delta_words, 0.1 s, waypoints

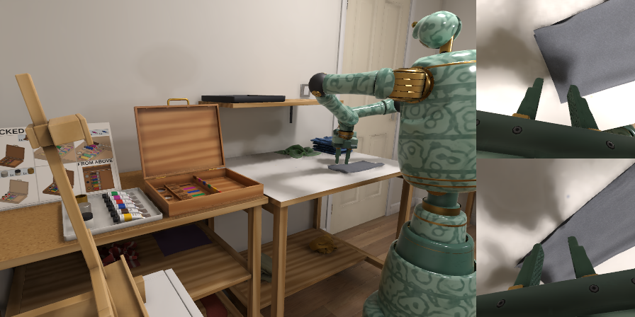R 564 334 1522, -2 99 -14, 100 2 2, 36. L 508 343 1389, -5 100 4, 100 5 -3, 36. Base. Camera 397, 0 23 97, 100 0 0

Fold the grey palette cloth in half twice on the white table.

R left 28 down 1 near 19 tipaway 1 ccw 11 tipleft 1 L right 8 up 2 near 15 ccw 12 B500500500
